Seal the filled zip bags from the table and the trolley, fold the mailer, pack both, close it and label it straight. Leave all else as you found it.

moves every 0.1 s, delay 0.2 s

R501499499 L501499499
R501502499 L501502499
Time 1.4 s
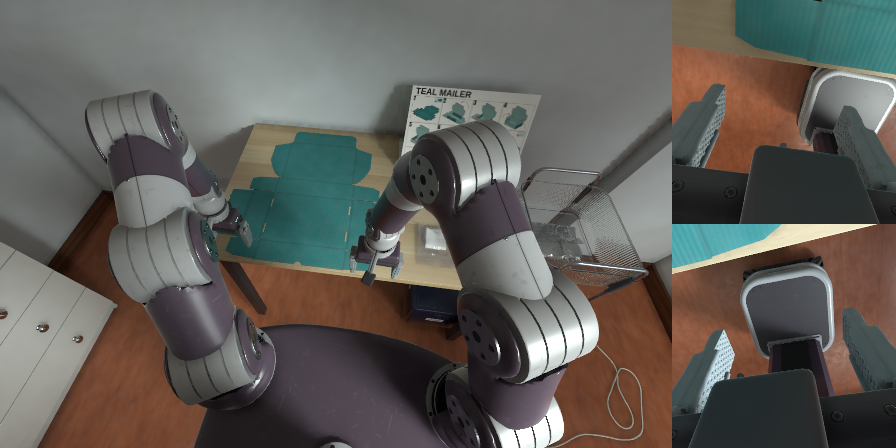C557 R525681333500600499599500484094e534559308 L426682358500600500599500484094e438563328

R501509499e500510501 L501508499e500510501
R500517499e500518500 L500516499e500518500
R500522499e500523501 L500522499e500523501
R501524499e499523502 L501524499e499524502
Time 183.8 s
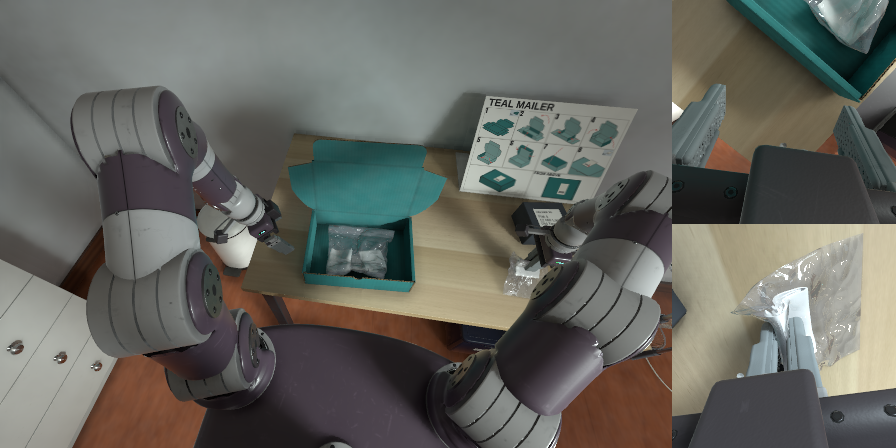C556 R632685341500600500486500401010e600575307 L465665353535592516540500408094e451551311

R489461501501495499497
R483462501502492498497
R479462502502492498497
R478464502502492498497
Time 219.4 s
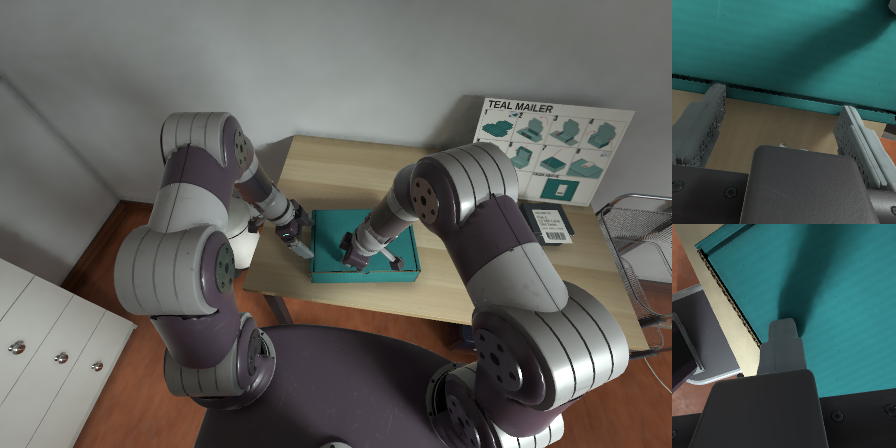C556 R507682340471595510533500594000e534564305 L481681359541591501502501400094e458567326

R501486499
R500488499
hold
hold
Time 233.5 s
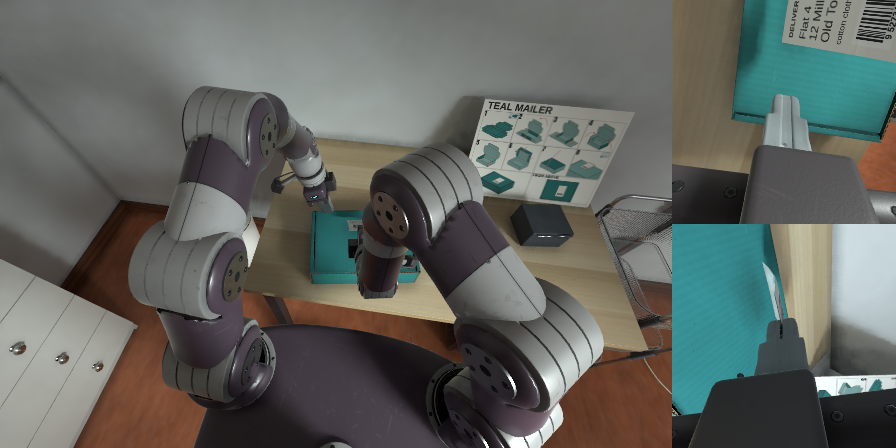C556 R519662354499556583499417556000e523560300 L494663372525597501503500400000e470558323

hold
hold
R501505499 L509501499
R501512498 L518504498
R501516495 L522506498
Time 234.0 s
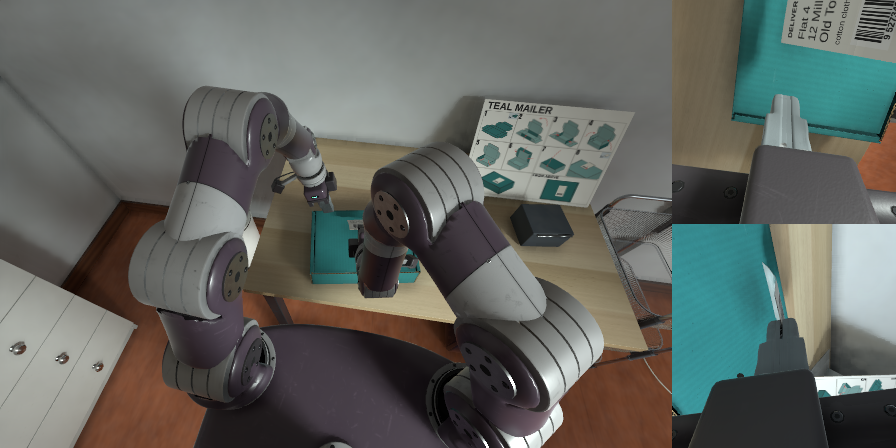C556 R519663354499556583499417556000e523561301 L496663372525597501503500400000e471559323

R500518492 L522506498
R500519489 L521506498501500500500
R500520489 L521506498
R500520492 L523509497
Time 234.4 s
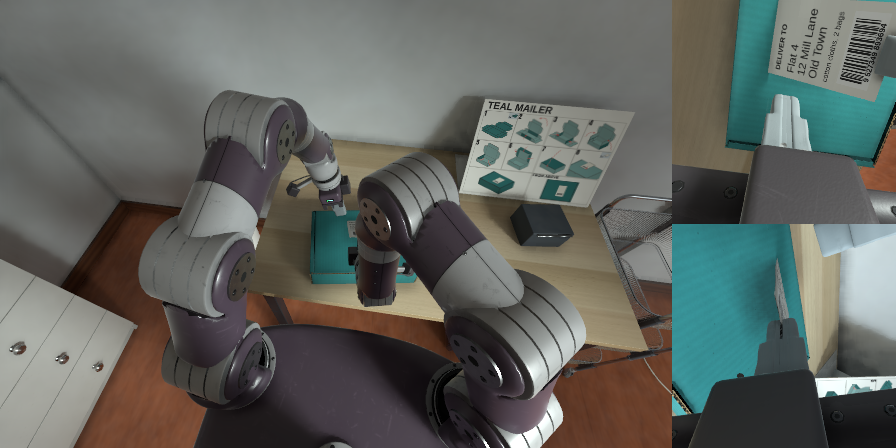C557 R519671352499556583499417556000e519569304 L505666371524597501503500400000e476561324

R501519494 L524512497
R501511497 L524512497
L524513496
L520518495
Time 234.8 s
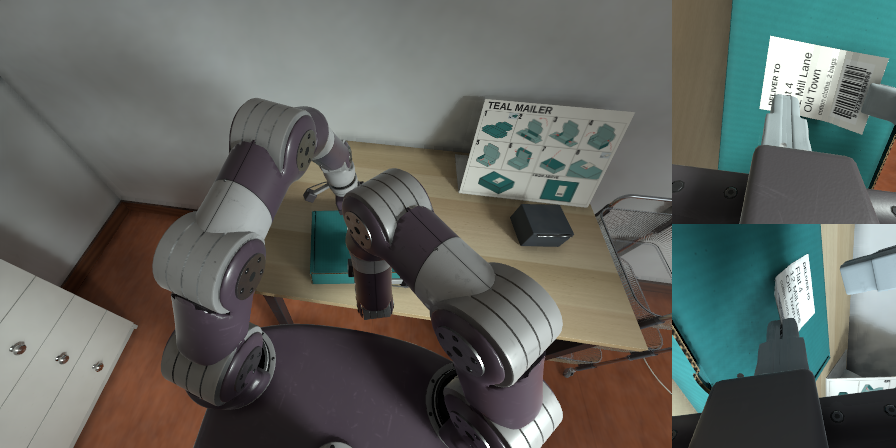C557 R519678349499556583499417556000e516577306 L515671370524597501503500400000e483565325

L515522496
L508518497
L502511498
L500507499
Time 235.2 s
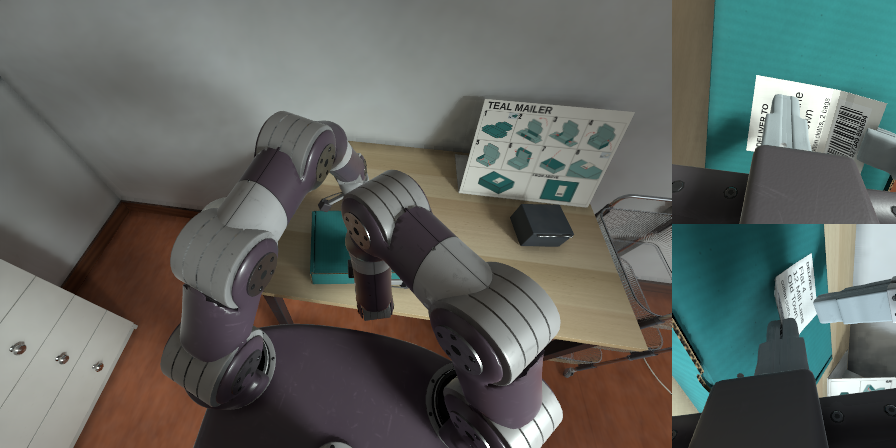C557 R519678349499556583499417556000e516577306 L522679369524597501503500400000e488572327

L500506499
L500505499
hold
hold
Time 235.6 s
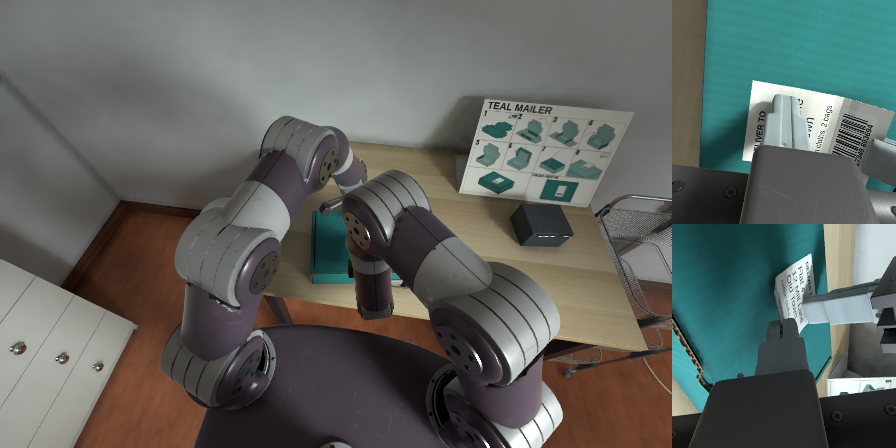C556 R519678350499556583499417556000e516577307 L522681370525597501503501400000e488573328

R500499499500500500513
R500498498
hold
R500498498
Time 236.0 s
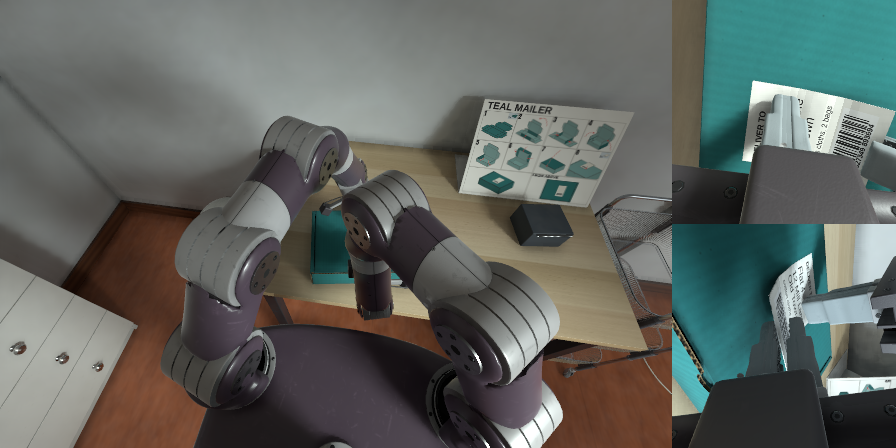C556 R519678349499556583499417556013e516577306 L522681370524597501503501400000e488573328

R500496494498500500500
R500494489496500500500
R502491485494500500500
R506487485494500500500
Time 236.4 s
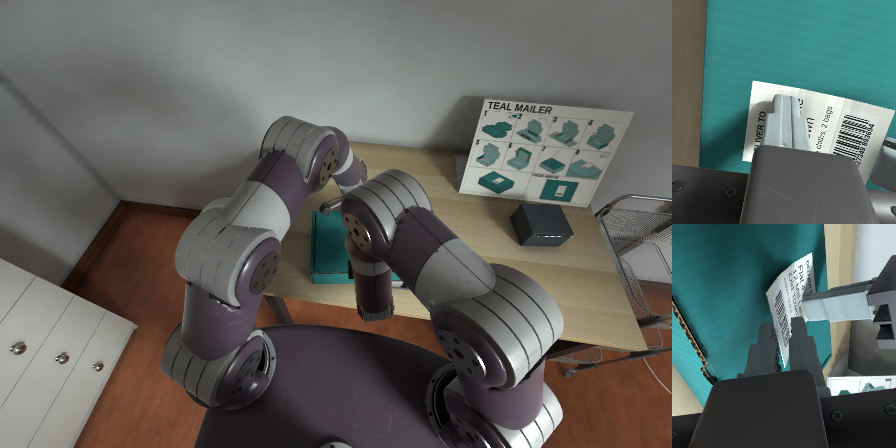C556 R519676347499558581499419558013e516574305 L522681370525597501503501400000e488573329

R515483491495500500500
R523481499496500500500 L500503499
R527480503496500500500 L500497498
R528481505497500500500 L500490495
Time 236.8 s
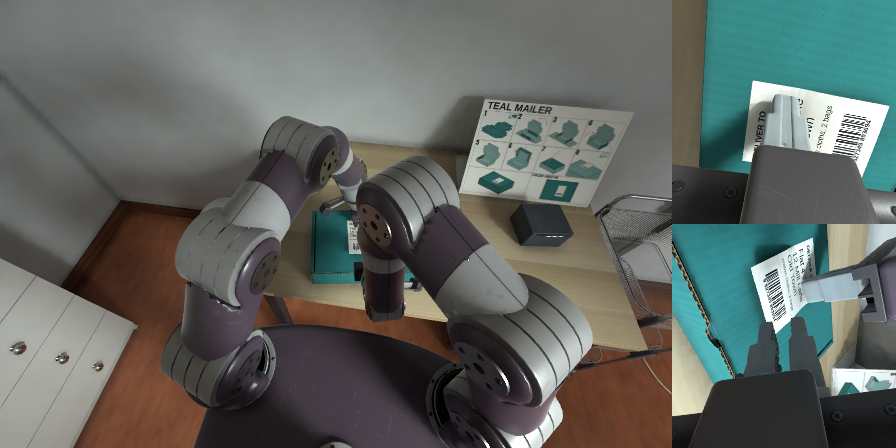C556 R525670343499564576499424564013e523563302 L522681370525597501503501400000e488573329

R535484508 L500487483
R543489511 L500492472
R546491514501501499500 L500500477
R547492515502501499500 L500507488
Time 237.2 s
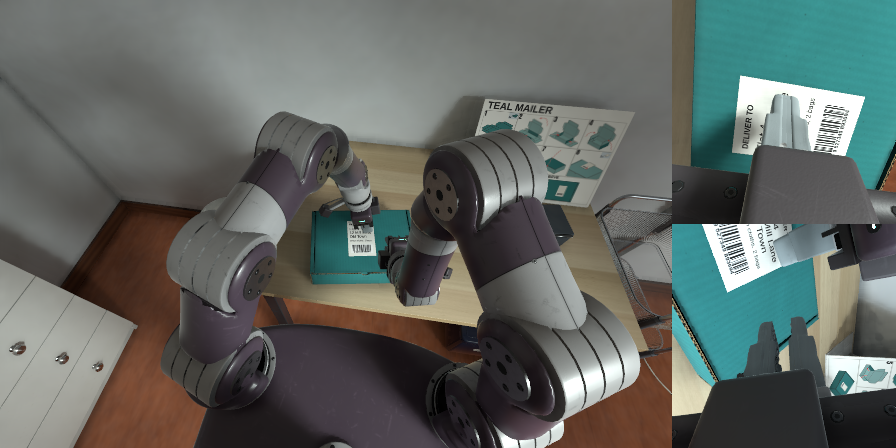C556 R539663347498567574499426567013e541555302 L522678363525597502503501400000e488568324

R546492515 L499509496
R546492515 L499507499
R546492514502500499500 L499506499
R542493512 L500505499
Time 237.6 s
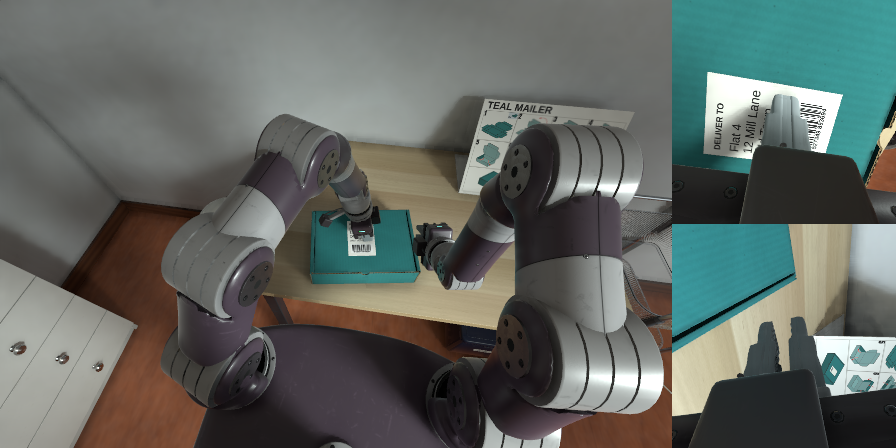C557 R559660353498566575499425566013e559553301 L522681360525597501503500400000e488569323

R527495507 L500505499
L500504498
R500499501 L500497498
L500489494
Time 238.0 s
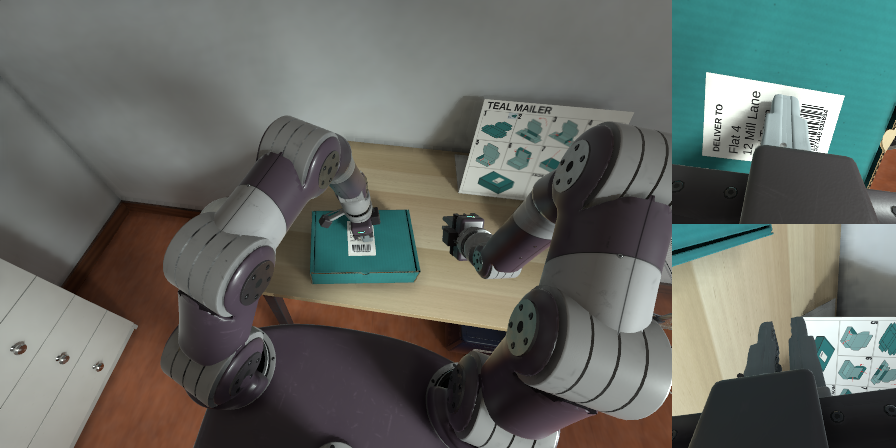C556 R571659357498564576498423564013e568553300 L522682361524597502503501400000e488570324

L500486484500500500500
L499490473
L499500478
L500508490
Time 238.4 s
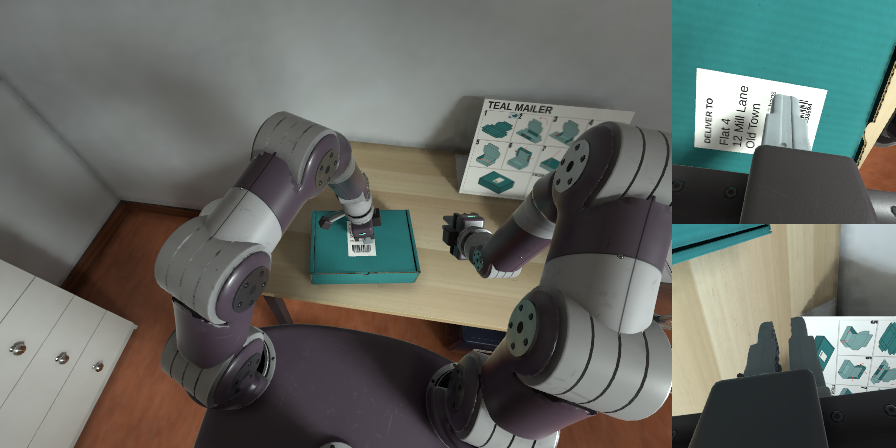C556 R571658357499564577498423564013e567553300 L522678354524597501503501400000e488565319

L500510497
L500508499
L499506499
L499505499
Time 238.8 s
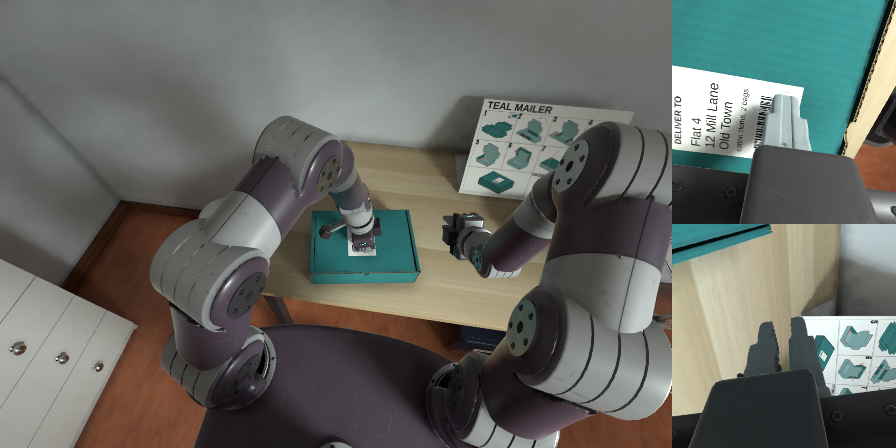C557 R571659357499564576498424564013e567553300 L522681351524597501503500400000e489567319

L499505499
L499503499
L499493499
L499483499
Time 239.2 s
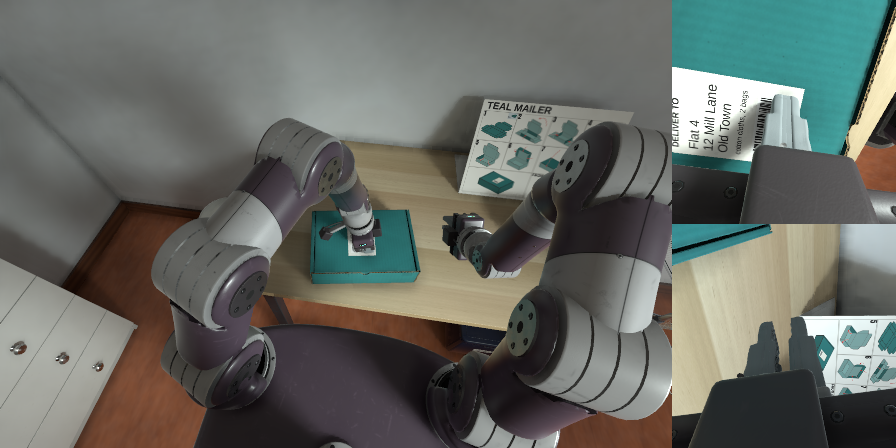C556 R571659358499564577499423564013e567553300 L522682352524597501503501400000e489567320

L500484499
L499493498
hold
hold
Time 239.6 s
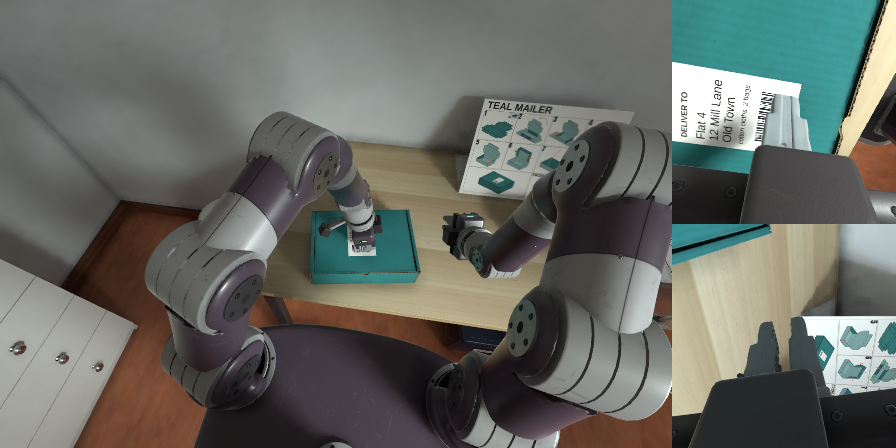C556 R571658357499564577498423564013e567553300 L522677351524597501503500400000e488564318

hold
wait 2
R498499499
hold
hold
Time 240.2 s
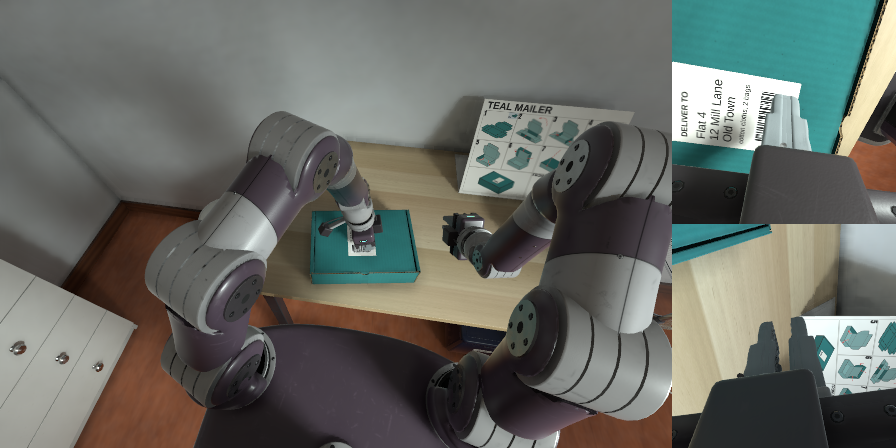C556 R571658357499564577499423564013e567553300 L522677351524597501503500400000e488564317

hold
R499499499500500500540 L490486500500500500540
R499499499500500500540 L479475500500500500540
R499498499500500500540 L467474499500500500540
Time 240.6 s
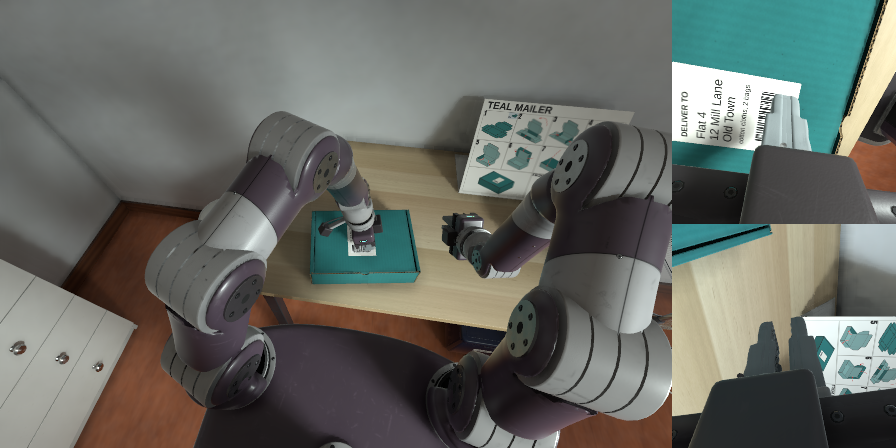C557 R571659357499564576499424564030e567553300 L521675351524597501503500400008e486562317

R499499499500500500540 L457479499500500500540
L453482500500500500540
L453484500499500500517
L456487499
